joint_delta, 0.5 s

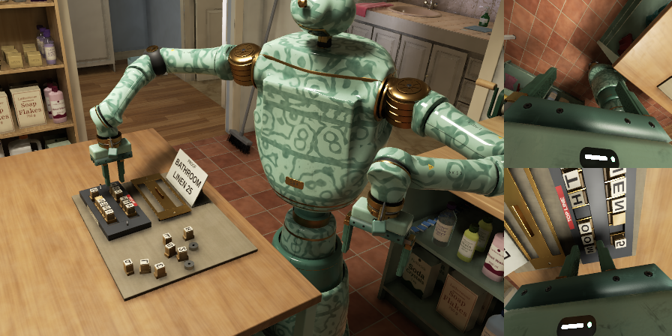R joints 71 80 -83 99 108 -87 -24, 403 -480 78, -1 0 -100, 93 -36 -1, 32. L joints 77 70 -70 121 123 -116 89, 395 322 182, 0 0 -100, 0 -100 0, 110. Torso joints 348. Base. Camera 1166 506 799, -73 -47 -49, -56 83 4

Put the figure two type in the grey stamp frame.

R522370498568473431766500 B500500500
